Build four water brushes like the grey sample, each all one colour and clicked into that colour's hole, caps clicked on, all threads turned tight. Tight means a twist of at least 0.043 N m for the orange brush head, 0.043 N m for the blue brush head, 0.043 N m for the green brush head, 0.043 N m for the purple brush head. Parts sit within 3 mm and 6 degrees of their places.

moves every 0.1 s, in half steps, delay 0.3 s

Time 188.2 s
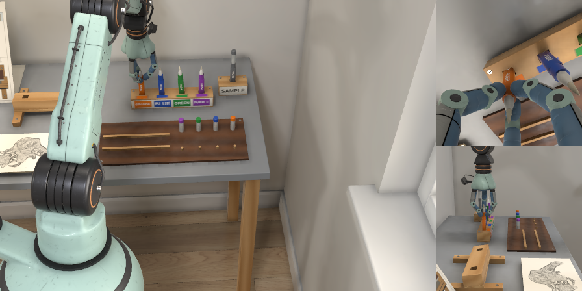C545 R447776604500600500558500418009t500487646i512503646m493509646e440673528

R500502498500480500500i482500492m506482493
R500502496500442500500
R500502494500424500500
R501502492500428502500
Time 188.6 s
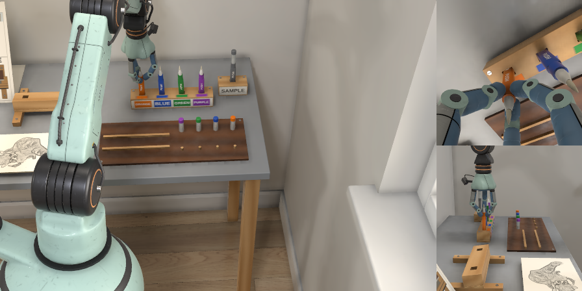C545 R447776604500600500558500418009t500487646i512503646m492509646e440673528

R501502492500450502500
R501502492500474500500t501512494i486497492m509487492
R500502496500490500500i489496493
R500502502
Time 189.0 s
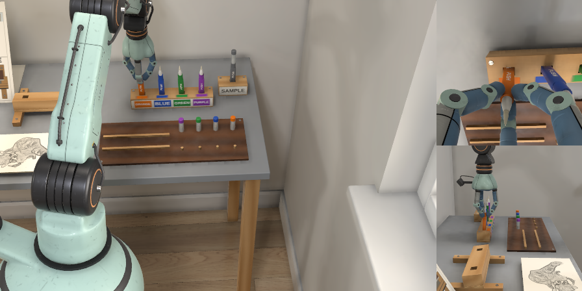C545 R447776603500600500590501457009t500486647i508507646m489504646e440672528

R500502506498500500500i490494494m510489492
R499502508
R499502508i492493495
hold
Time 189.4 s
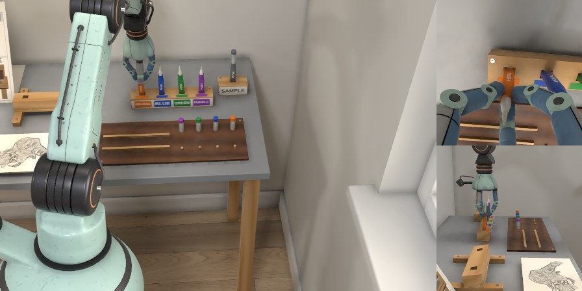C545 R447776604499600500593501464009t500485647i507507645m488504646e440672528

hold
hold
R500500496500496500500t500513494i492492495
R501500490500490500500
R501500490500488500500t500511495i495493496m509491494
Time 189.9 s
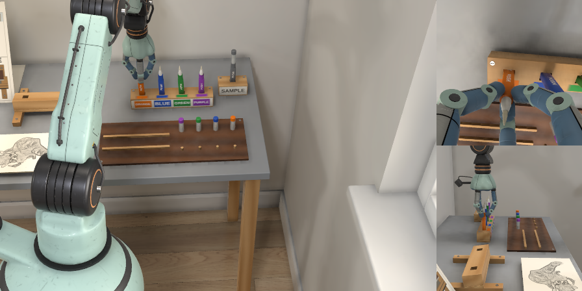C545 R447776605500600500593500465009t500486647i507507645m488504646e440674529

R501502492500492500500
R500502494500496500500t500513494i494492495m511491493
R500500496500498500500i493491495
R500500500
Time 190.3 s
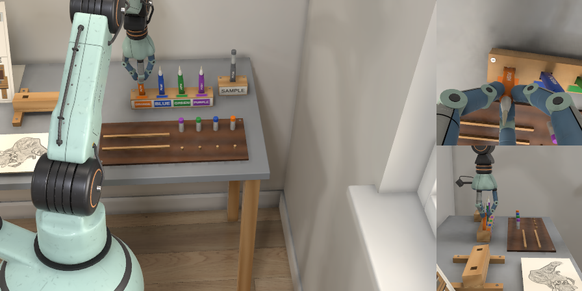C545 R447776603500600500595500470009t500485647i508507646m488504646e440673528

R500502506
R499502508
R499502508
Rt500514493i494490495m511491493
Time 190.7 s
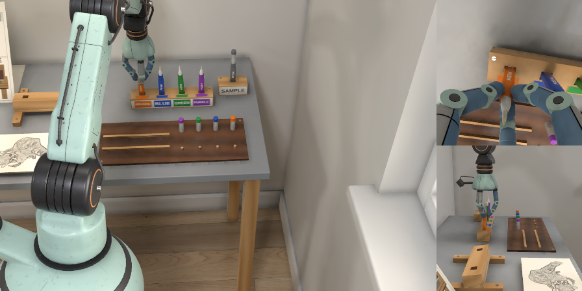C545 R447776603499600500596501472009t500485647i508506646m489504646e440672527

hold
hold
R500500502t500507497i497495498m506496497
Rt500500501i499500500m500499500
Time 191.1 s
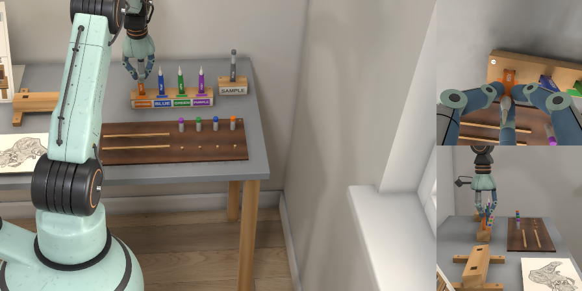C545 R447776604499600500596500472009t500485647i508506646m489505646e440673528

Rt500498500i502501500m498501500
Rt500496500i504502500m496502500
Rt500493499i509504500m493504500
Rt500493499i509504500m493505500
Rt500497499m496504500
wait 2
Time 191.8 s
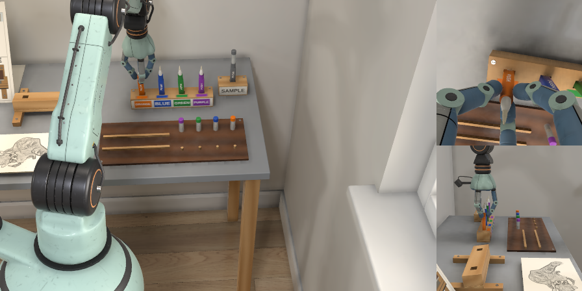C545 R447776605500600500596500472017t500481647i512508646m485507646e440674529

R500498500t500501500
R500484500
R500464500
R504442498
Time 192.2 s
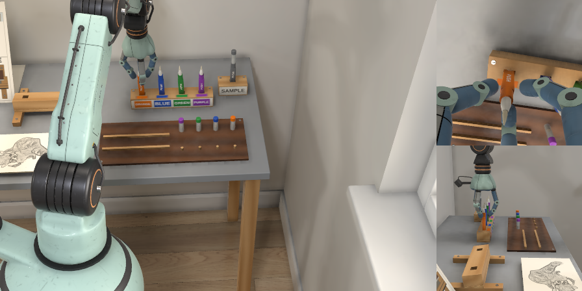C545 R447776605500600500596500472028t500478646i518511646m481511646e440674529

R514422495500504500500
R541422483500510500500
R576444469500516500500
R599468459500518500500
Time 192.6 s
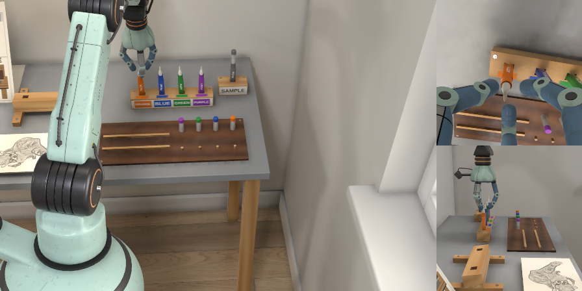C545 R447767604500600500596500472028t500478646i519511646m481511646e440671526

R609488453498520500500
R611498453498522500500
R611500453500524500500
R609500453500526498500
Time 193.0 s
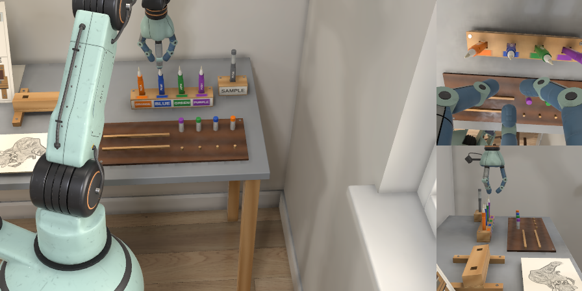C545 R465756597499600501592501461028t500478646i519511646m481511646e445664519

R610500451498526498500
R611502453498526498500
R611506453500524500500
R597530458500522500500
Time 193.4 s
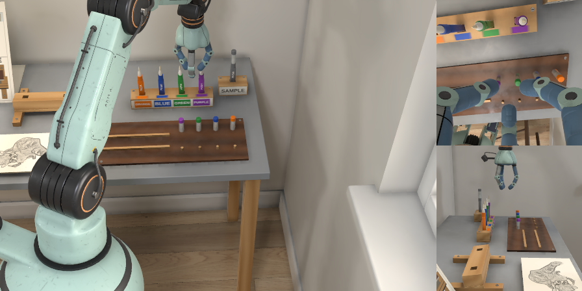C545 R489756587499600500583501444028t500478646i519511646m481511646e454662514

R577566465500522498500
R547588479500520498500
R521594491498516498500
R504584498500510498500
